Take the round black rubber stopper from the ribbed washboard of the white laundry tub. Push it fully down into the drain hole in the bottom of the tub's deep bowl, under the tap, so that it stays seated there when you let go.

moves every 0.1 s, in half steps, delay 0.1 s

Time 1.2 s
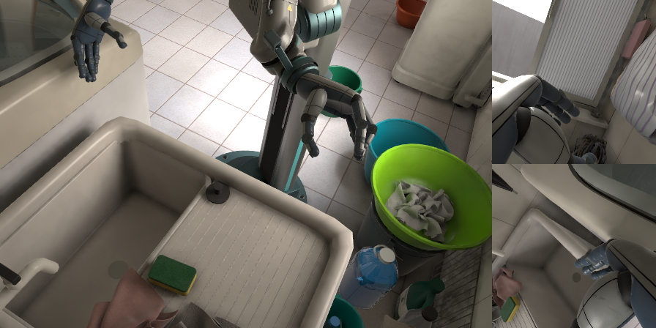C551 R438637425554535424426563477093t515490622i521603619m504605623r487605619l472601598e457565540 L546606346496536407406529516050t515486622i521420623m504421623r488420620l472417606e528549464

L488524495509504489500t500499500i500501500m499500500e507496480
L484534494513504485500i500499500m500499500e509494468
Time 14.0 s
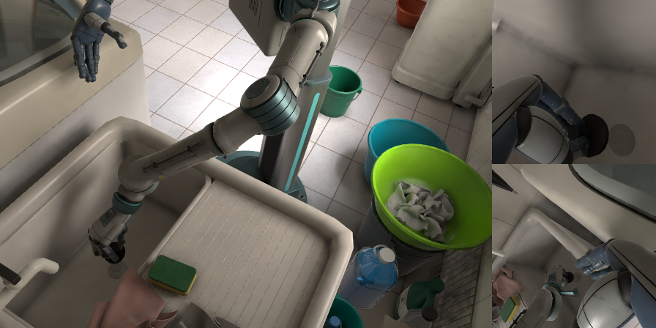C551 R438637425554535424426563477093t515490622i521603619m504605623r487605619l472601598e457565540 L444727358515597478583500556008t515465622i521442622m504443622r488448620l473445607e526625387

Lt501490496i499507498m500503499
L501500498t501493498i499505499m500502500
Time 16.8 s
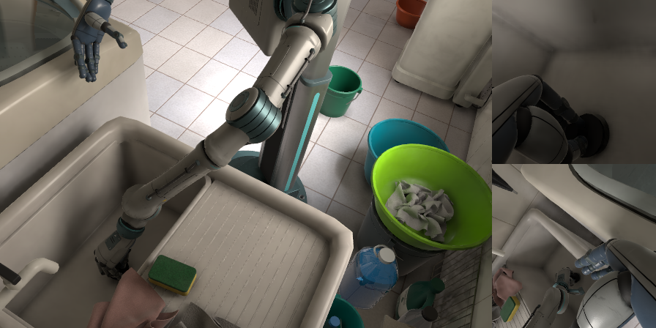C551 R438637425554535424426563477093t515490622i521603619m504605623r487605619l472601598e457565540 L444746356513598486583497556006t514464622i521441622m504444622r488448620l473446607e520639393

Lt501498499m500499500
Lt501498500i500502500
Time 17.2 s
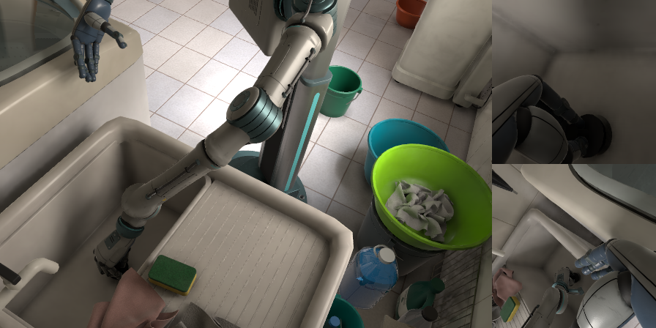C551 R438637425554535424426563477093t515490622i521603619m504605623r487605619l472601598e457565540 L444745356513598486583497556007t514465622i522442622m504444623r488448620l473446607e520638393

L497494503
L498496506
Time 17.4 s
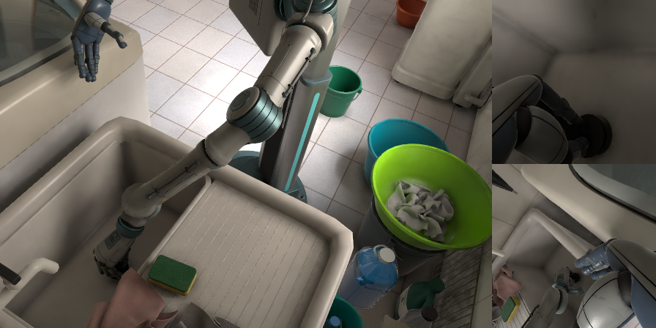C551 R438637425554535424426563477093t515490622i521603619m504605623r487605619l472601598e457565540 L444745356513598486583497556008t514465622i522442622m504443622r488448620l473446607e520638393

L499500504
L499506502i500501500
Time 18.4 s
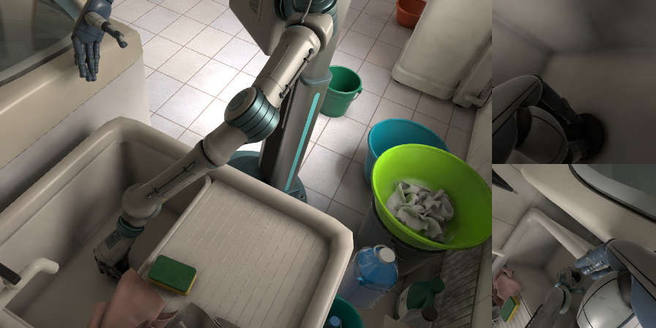C551 R438637425554535424426563477093t515490622i521603619m504605623r487605619l472601598e457565540 L443748357512598486583498556008t514467623i522442622m504445622r488448620l473446607e519640395

L506516502
L504510501
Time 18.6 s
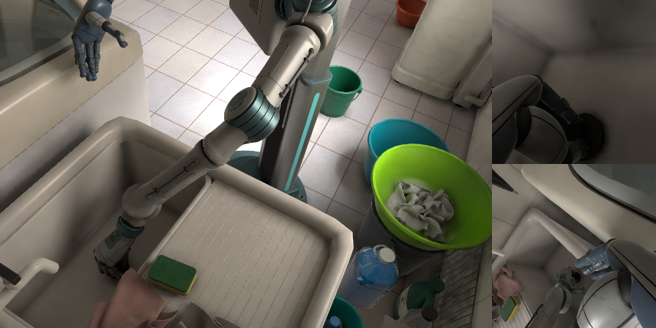C551 R438637426554535424426563477093t515490622i521603619m504605623r487605619l472601598e457565540 L443748357512598485583498556008t514467622i521442622m504444622r488448620l473446607e518640395

L503502500
L501494498
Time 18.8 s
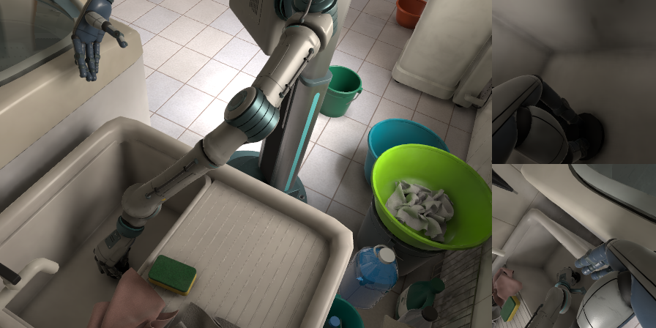C551 R438637425554535424426563477093t515490622i521603619m504605623r487605619l472601598e457565540 L443747357513598486583498556008t514466622i521441622m504444622r488448620l473446607e519640394

L501486498
hold
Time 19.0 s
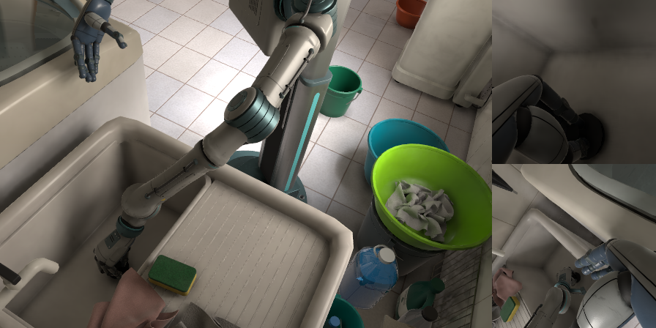C551 R438637425554535424426563477093t515490622i521603619m504605623r487605619l472601598e457565540 L443747357513598486583497556009t514466622i521441622m504444623r488448620l473446607e519639394

hold
L500500500
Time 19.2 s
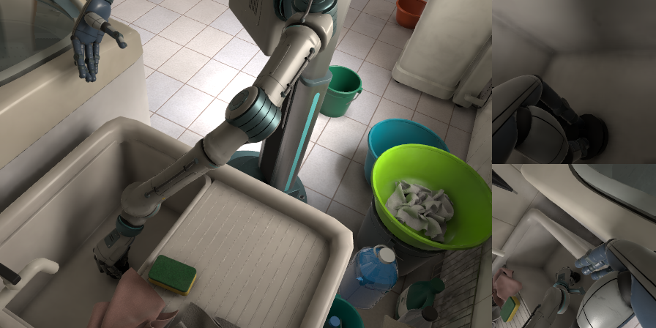C551 R438637425554535424426563477093t515490622i521603619m504605623r487605619l472601598e457565540 L444746357513598486583497556009t514466622i521441622m504443623r488448620l473446607e519638393

hold
hold
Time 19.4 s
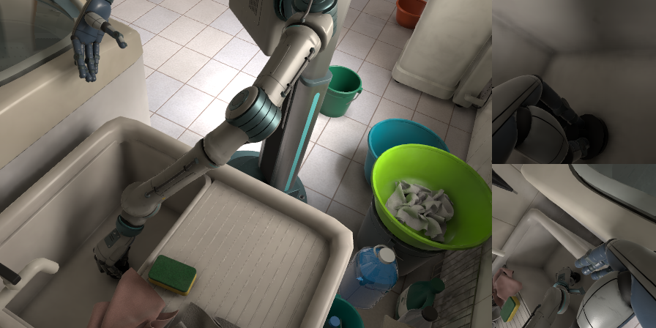C551 R438637425554535424426563477093t515490622i521603619m504605623r487605619l472601598e457565540 L444746357513598486583497556009t514466622i521441622m504443623r488448620l473446607e519638393

L497494500
L496492502
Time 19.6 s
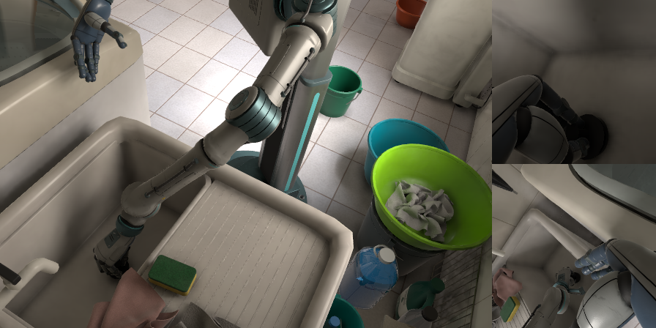C551 R438637425554535424426563477093t515490622i521603619m504605623r487605619l472601598e457565540 L444745357513598486583497556009t514466622i521441622m504443623r488448620l473446607e519638393

hold
L499500502
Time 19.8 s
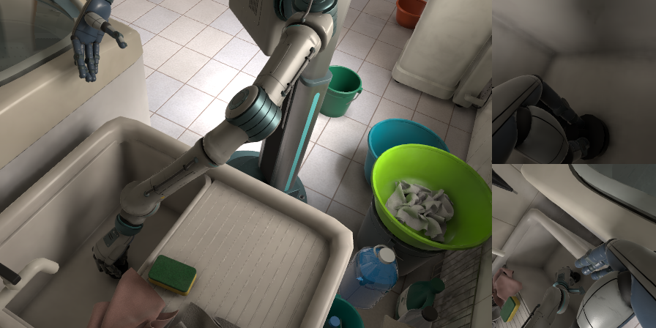C551 R438637425554535424426563477093t515490622i521603619m504605623r487605619l472601598e457565540 L443745357513598486583497556009t514466622i521441622m504443623r488448620l473446607e519637393

L500502500e503508500
L500504500
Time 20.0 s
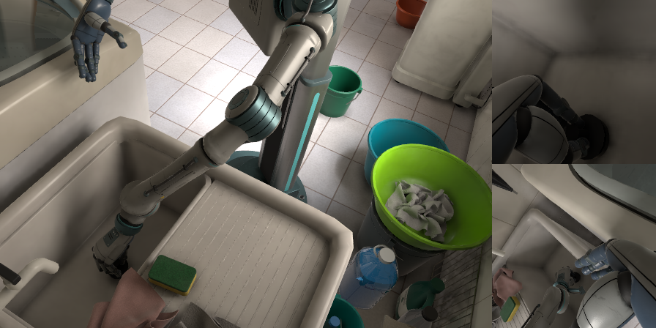C551 R438637425554535424426563477093t515490622i521603619m504605623r487605619l472601598e457565540 L443745357513598486583497556009t514466622i521441622m504443623r488448620l473446607e519637393

Lt500499500i500501500
Lt500501500i500499500m500499500r500499500l500499500
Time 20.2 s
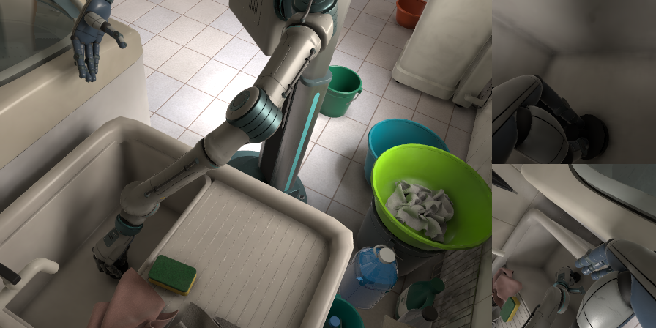C551 R438637425554535424426563477093t515490622i521603619m504605623r487605619l472601598e457565540 L443745357513598486583497556009t514466622i521441622m504443623r488448620l473446607e520638393

Lt500504500i500497501m500496500r500496500l500497501
Lt500506500i500494501m500494500r500494500l500495501
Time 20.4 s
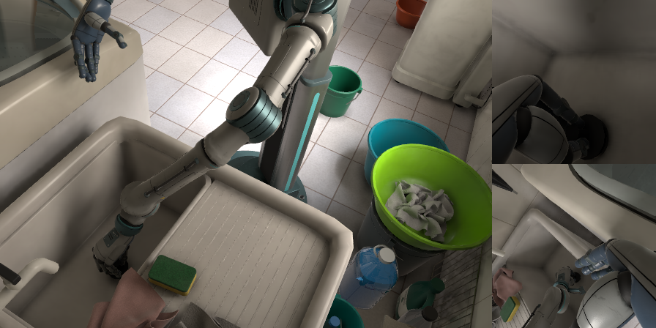C551 R438637425554535424426563477093t515490622i521603619m504605623r487605619l472601598e457565540 L443745357513598486583497556010t514467623i521441622m504442623r488447620l473445607e520638393

Lt500515500i500484501m500487500r500477500l500480500
Lt501520500i500481501m500483500r500471500l499474499
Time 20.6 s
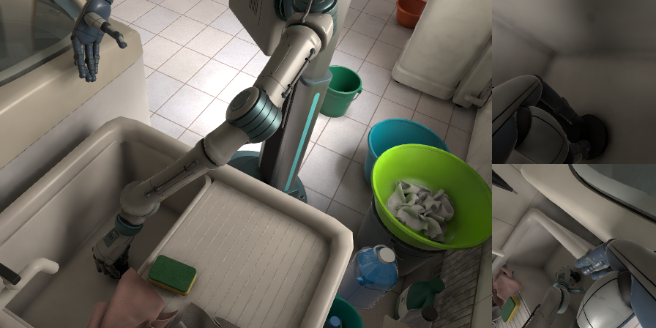C551 R438637425554535424426563477093t515490622i521603619m504605623r487605619l472601598e457565540 L443745357513598486583497556017t514470623i521437623m504438623r488443620l473442608e520638393

Lt501516499i500482500m500485500r500477499l500478498
Li500490499m500486499
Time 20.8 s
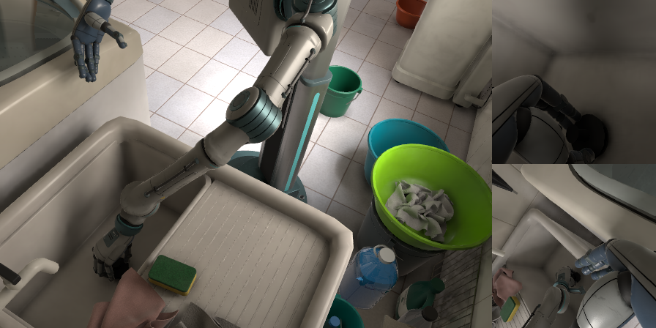C551 R438637425554535424426563477093t515490622i521603619m504605623r487605619l472601598e457565540 L443745357513598486583497556042t515483623i521424624m504427623r487423620l472424607e520638393

Ll500495499
Lm500495500r500499500l500497499
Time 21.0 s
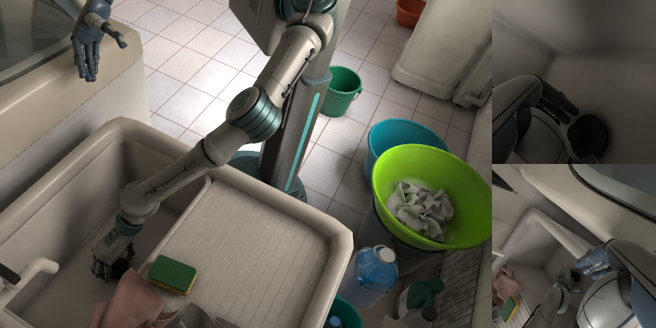C551 R438637425554535424426563477093t515490622i521603619m504605623r487605619l472601598e457565540 L443745357513598486583497556054t515488622i521418623m504420623r487417619l472417606e520638393

hold
hold
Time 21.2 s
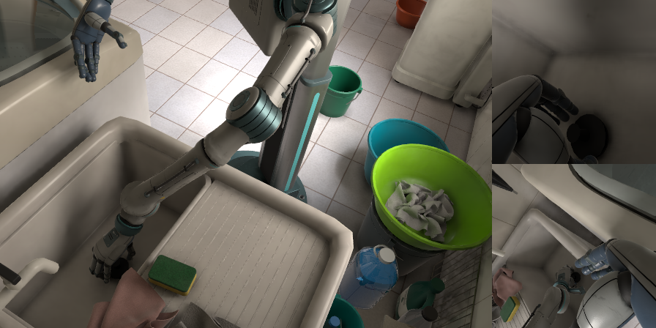C551 R438637425554535424426563477093t515490622i521603619m504605623r487605619l472601598e457565540 L443745357513598486583497556056t515488622i521417623m504417623r487417619l472416606e520638393

hold
hold
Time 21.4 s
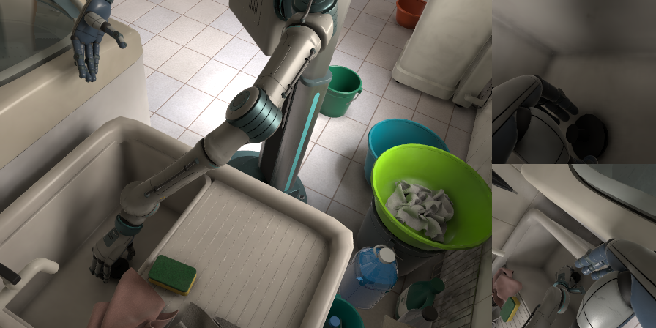C551 R438637425554535424426563477093t515490622i521603619m504605623r487605619l472601598e457565540 L443745357513598486583497556056t515488622i521417623m503417623r487416619l472415606e520638393

hold
hold
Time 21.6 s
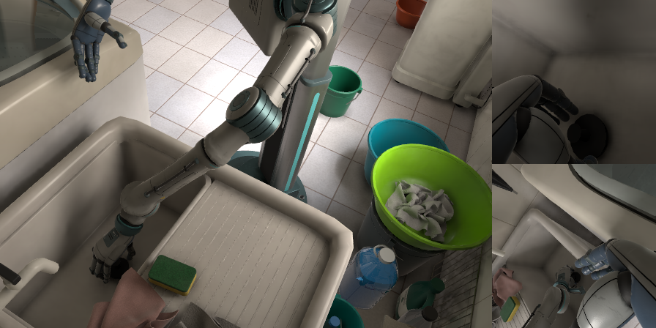C551 R438637425554535424426563477093t515490622i521603619m504605623r487605619l472601598e457565540 L443745357513598486583497556056t515488622i521417623m503417623r487416619l472415606e520638393

hold
hold
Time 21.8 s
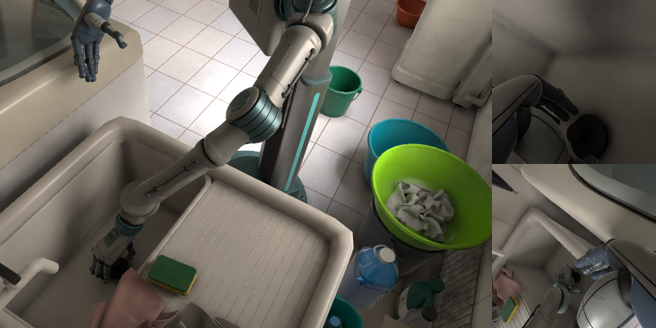C551 R438637425554535424426563477093t515490622i521603619m504605623r487605619l472601598e457565540 L443745357513598486583497556056t515488622i521417623m503417623r487416619l472415606e520638393

hold
hold
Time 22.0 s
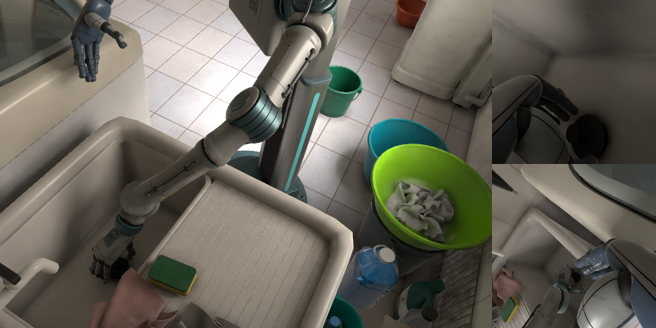C551 R438637425554535424426563477093t515490622i521603619m504605623r487605619l472601598e457565540 L443745357513598486583497556056t515488622i521417623m503417623r487416619l472415606e520638393

hold
hold
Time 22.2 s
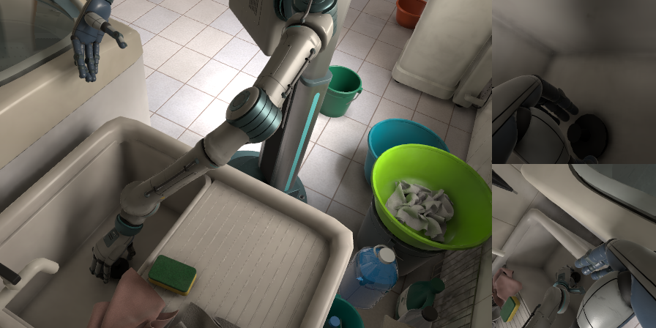C551 R438637425554535424426563477093t515490622i521603619m504605623r487605619l472601598e457565540 L443745357513598486583497556056t515488622i521417623m503417623r487416619l472415606e520638393

hold
L500498500
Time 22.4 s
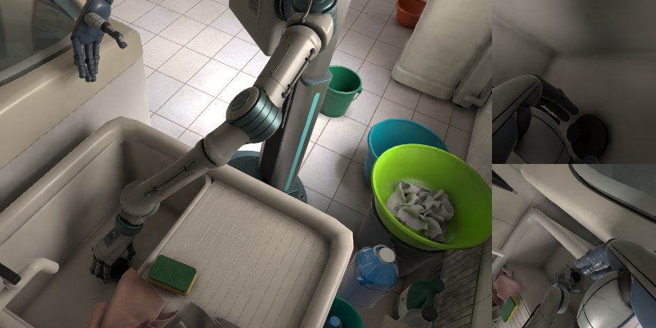C551 R438637425554535424426563477093t515490622i521603619m504605623r487605619l472601598e457565540 L443745357513598486583497556056t515488622i521417623m503417623r487416619l472415606e520638393

L500490500
L500480500
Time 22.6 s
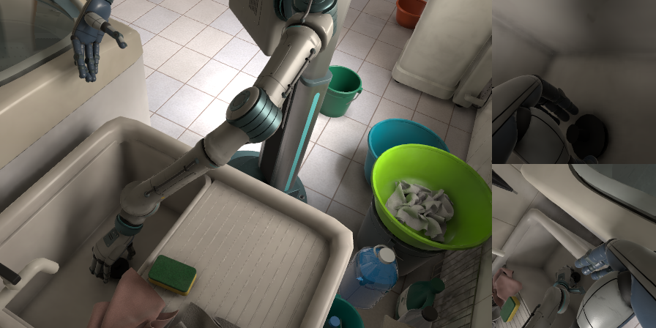C551 R438637425554535424426563477093t515490622i521603619m504605623r487605619l472601598e457565540 L443745357513598486583497556056t515488622i521417623m504417623r487416619l472415606e520638393

L500472500
L500464500
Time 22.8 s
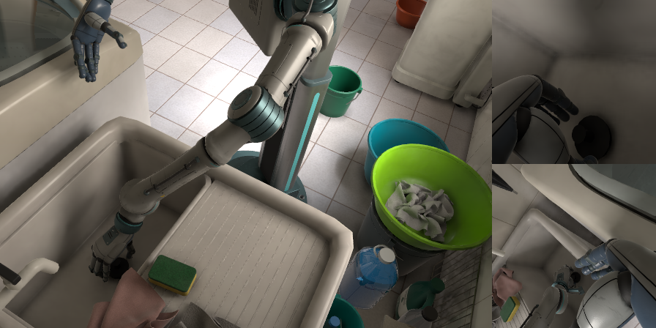C551 R438637425554535424426563477093t515490622i521603619m504605623r487605619l472601598e457565540 L443742357513598486583497556056t515488622i521417623m504417623r487416619l472415606e520637392

L500452500
L501434498
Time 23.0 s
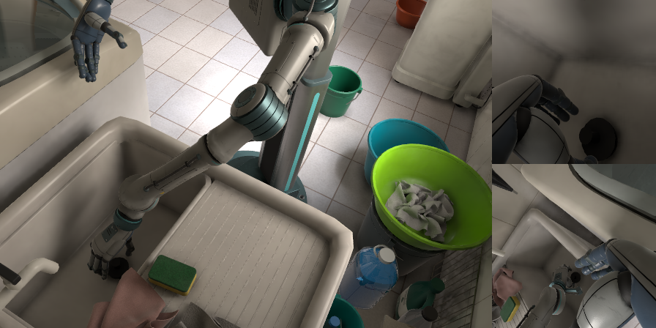C551 R438637425554535424426563477093t515490622i521603619m504605623r487605619l472601598e457565540 L443738357513598486583497556056t515488622i521417623m504417623r487416619l472415606e522634391

L503418500
L502404501e536446478
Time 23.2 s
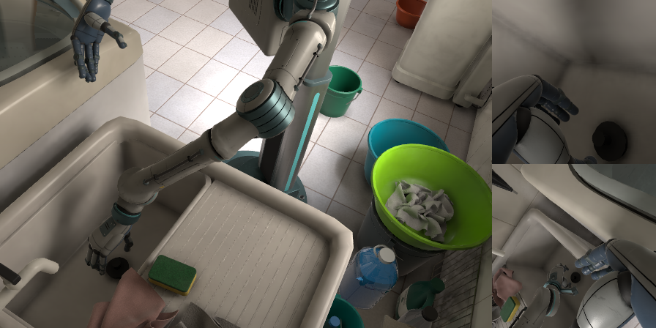C551 R438637425554535424426563477093t515490622i521603619m504605623r487605619l472601598e457565540 L443730357513598486583497556056t515488622i521417623m504417623r487416619l472415606e524629389

L500396500e539452481
L500392500
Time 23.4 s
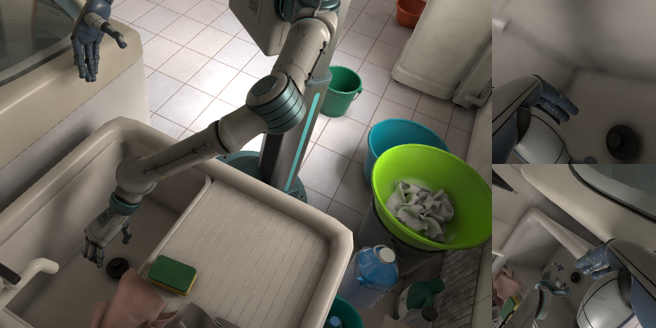C551 R438637425554535424426563477093t515490622i521603619m504605623r487605619l472601598e457565540 L443719357513598486583497556056t515488622i521417623m504417623r487416619l472415606e528623386

L502396501
L500396503
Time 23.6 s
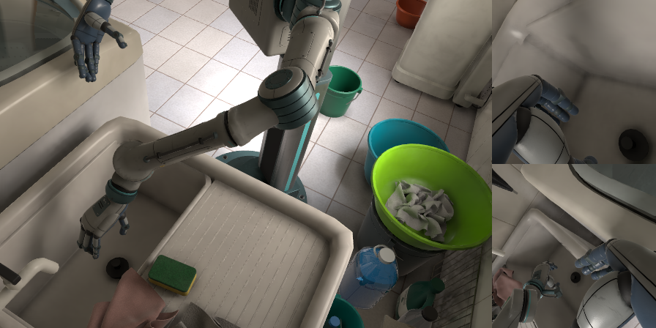C551 R438637425554535424426563477093t515490622i521603619m504605623r487605619l472601598e457565540 L443707357513598486583497556056t515488622i521417623m504417623r487416619l472415606e533618384

L498396509
L496398517
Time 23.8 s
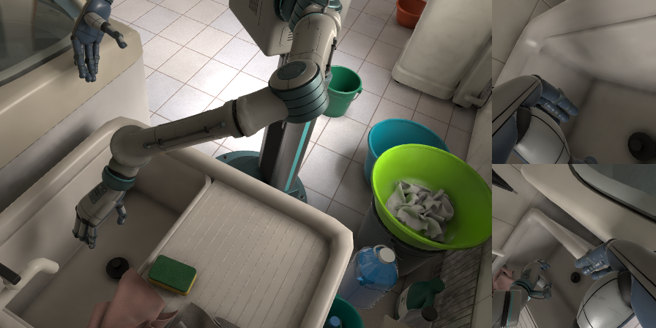C551 R438637425554535424426563477093t515490622i521603619m504605623r487605619l472601598e457565540 L443696358513598486583497556056t515488622i521417623m504417623r487416619l472415606e536612384

L495404525
L495420527e514474502
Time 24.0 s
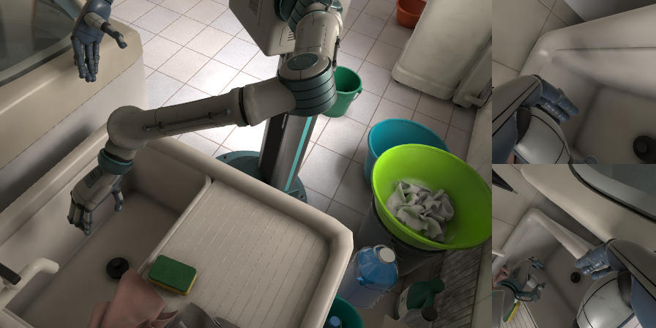C551 R438637425554535424426563477093t515490622i521603619m504605623r487605619l472601598e457565540 L443685360513598486583497556056t515488622i521417623m504417623r487416619l472415606e539608383

L495444522e507488501
L496464515e502490501
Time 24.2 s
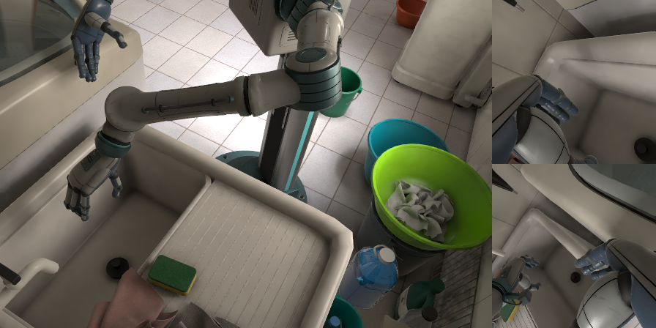C551 R438637425554535424426563477093t515490622i521603619m504605623r487605619l472601598e457565540 L443677363513598486583497556056t515488622i521417623m504417623r487416619l472415606e541605383

L496484507
L499496502
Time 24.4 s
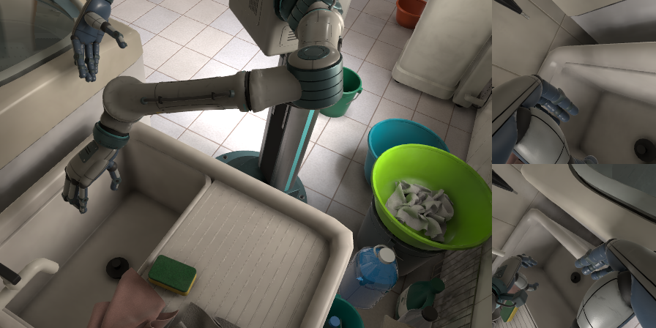C551 R438637425554535424426563477093t515490622i521603619m504605623r487605619l472601598e457565540 L442674364513598486583497556056t515488622i521417623m504417623r487416619l472415606e542604384

hold
hold
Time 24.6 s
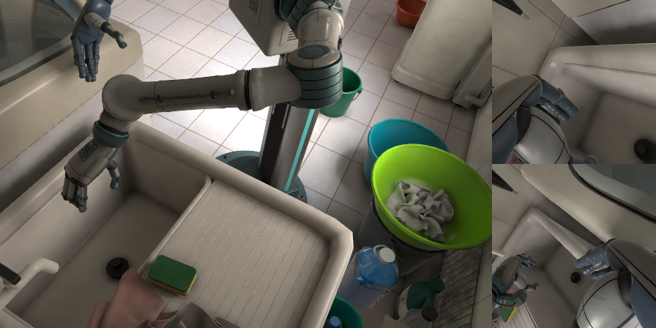C551 R438637425554535424426563477093t515490622i521603619m504605623r487605619l472601598e457565540 L442674364513598486583497556056t515488622i521417623m504417623r487416619l472415606e541603384

hold
hold
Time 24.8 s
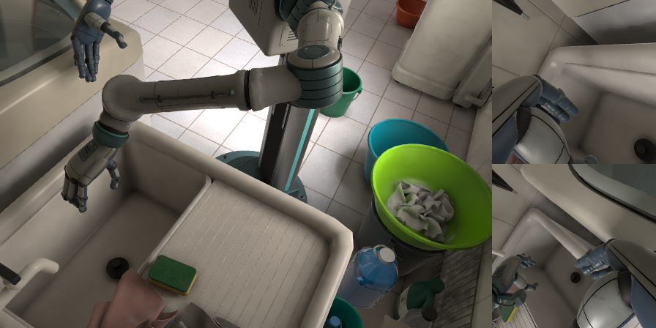C551 R438637425554535424426563477093t515490622i521603619m504605623r487605619l472601598e457565540 L442674364513598486583497556056t515488622i521417623m504417623r487416619l472415606e541603384

hold
hold
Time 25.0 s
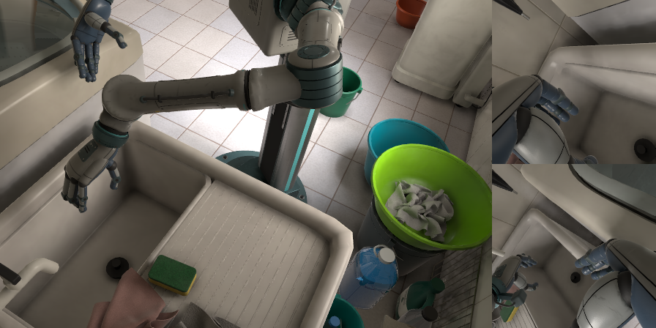C551 R438637425554535424426563477093t515490622i521603619m504605623r487605619l472601598e457565540 L442674364513598486583497556056t515488622i521417623m504417623r487416619l472415606e541603384

hold
hold
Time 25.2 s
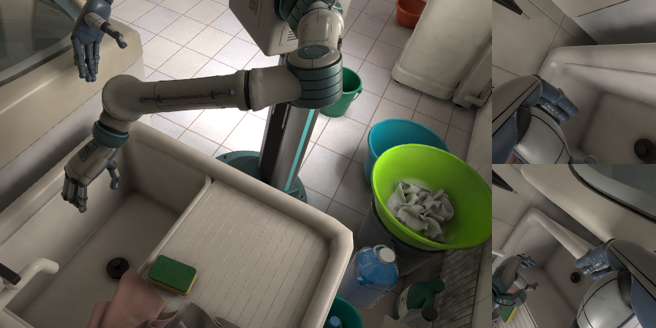C551 R438637425554535424426563477093t515490622i521603619m504605623r487605619l472601598e457565540 L442674364513598486583497556056t515488622i521417623m504417623r487416619l472415606e541603384

hold
hold
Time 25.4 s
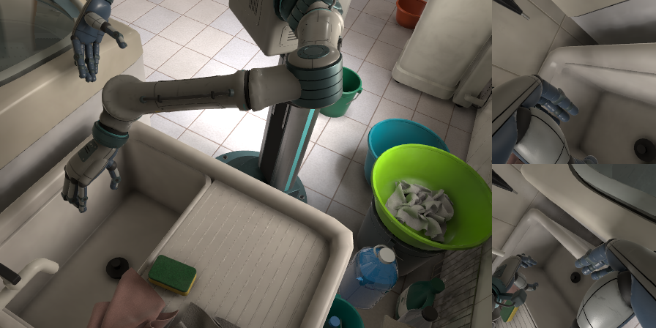C551 R438637425554535424426563477093t515490622i521603619m504605623r487605619l472601598e457565540 L442674364513598486583497556056t515488622i521417623m504417623r487416619l472415606e541603384

hold
hold
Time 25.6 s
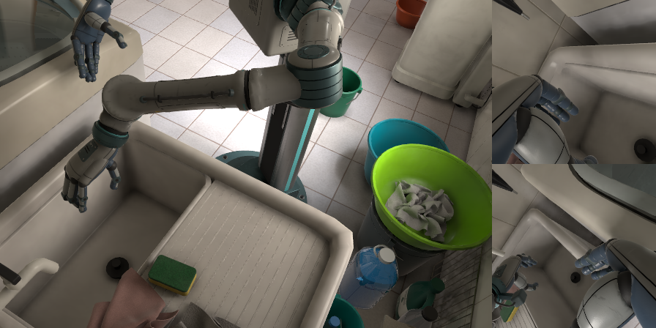C551 R438637425554535424426563477093t515490622i521603619m504605623r487605619l472601598e457565540 L442674364513598486583497556056t515488622i521417623m504417623r487416619l472415606e541603384

hold
hold
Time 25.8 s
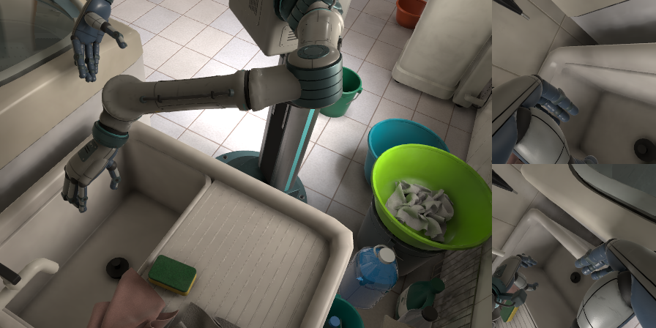C551 R438637425554535424426563477093t515490622i521603619m504605623r487605619l472601598e457565540 L442674364513598486583497556056t515488622i521417623m504417623r487416619l472415606e541603384

hold
hold
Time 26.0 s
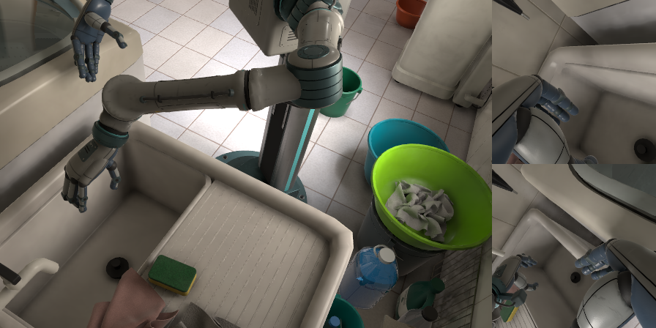C551 R438637425554535424426563477093t515490622i521603619m504605623r487605619l472601598e457565540 L442674364513598486583497556056t515488622i521417623m504417623r487416619l472415606e541603384

hold
hold
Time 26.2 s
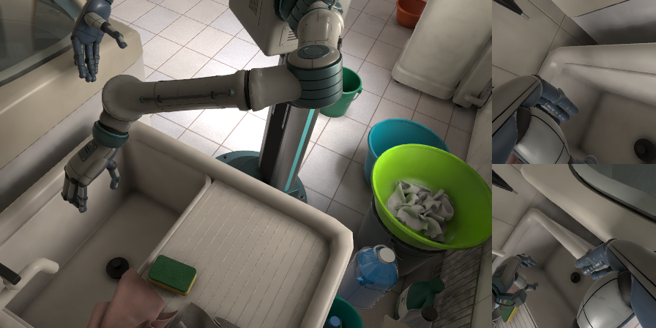C551 R438637425554535424426563477093t515490622i521603619m504605623r487605619l472601598e457565540 L442674364513598486583497556056t515488622i521417623m504417623r487416619l472415606e541603384

hold
hold
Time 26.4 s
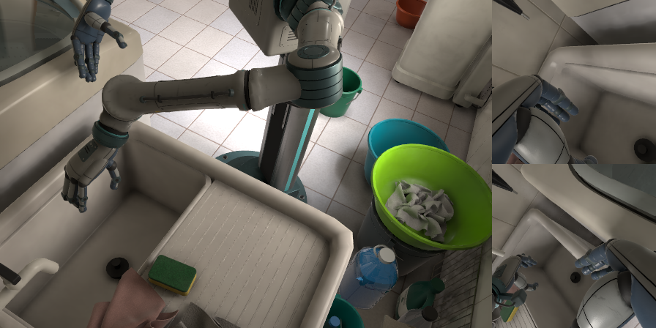C551 R438637425554535424426563477093t515490622i521603619m504605623r487605619l472601598e457565540 L442674364513598486583497556056t515488622i521417623m504417623r487416619l472415606e541603384

hold
hold
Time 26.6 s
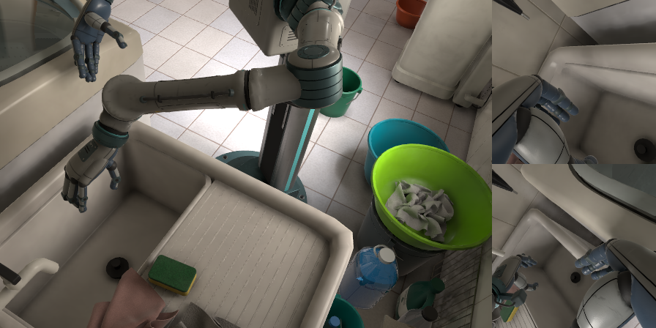C551 R438637425554535424426563477093t515490622i521603619m504605623r487605619l472601598e457565540 L442674364513598486583497556056t515488622i521417623m504417623r487416619l472415606e541603384

hold
hold
